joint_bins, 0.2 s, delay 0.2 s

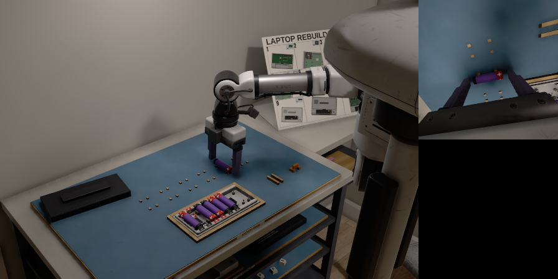R joints 50 92 -95 108 -90 85 138, 718 33 35, 1 0 -100, -98 -17 -1, 84. Torso joints 650. Camera -206 634 732, 75 -45 -50, -51 -86 1

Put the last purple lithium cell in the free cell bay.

128 128 128 128 128 128 128 127 128
